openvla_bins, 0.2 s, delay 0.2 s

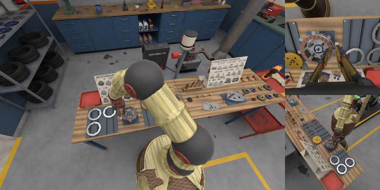R -177 154 886, 0 56 83, -98 16 -11, 25. Base. Camera 925, 0 -56 -83

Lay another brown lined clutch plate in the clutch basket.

128 128 128 128 128 128 38 128 128 128
